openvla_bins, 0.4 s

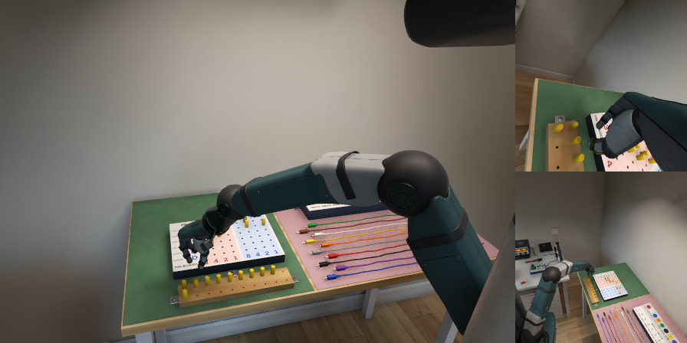R -156 224 888, -3 89 46, -83 -27 48, 11, tips 15 28 124, 15 65 126, 7 44 74. Camera 692, 3 -89 -45

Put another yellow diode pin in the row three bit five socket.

117 159 104 128 115 123 29 128 128 128 128 128 128 128 128 128
